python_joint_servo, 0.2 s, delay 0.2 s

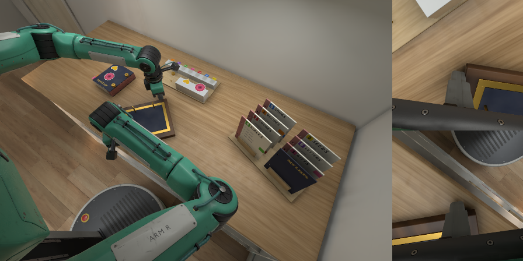R joints 56 12 -90 112 56 -96 40, 361 54 16, 0 -1 -100, -85 52 0, 0. L joints 62 34 -79 92 66 -85 26, 596 159 17, 0 0 -100, -51 -86 0, 0. Torso joints 663. Base. Camera 344 -337 659, 33 36 -87, 70 -71 -3
right.servo_j([0.978, 0.207, -1.578, 1.958, 0.984, -1.673, 0.703])
right.gripper.move(0.000)
left.servo_j([1.076, 0.589, -1.376, 1.603, 1.156, -1.490, 0.450])
left.gripper.move(0.000)
torso.move(0.663)
base.move(0.000, 0.000, 0.000)

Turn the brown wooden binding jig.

right.servo_j([0.942, 0.150, -1.551, 1.925, 0.952, -1.705, 0.878])
left.servo_j([1.094, 0.538, -1.393, 1.565, 1.167, -1.484, 0.287])
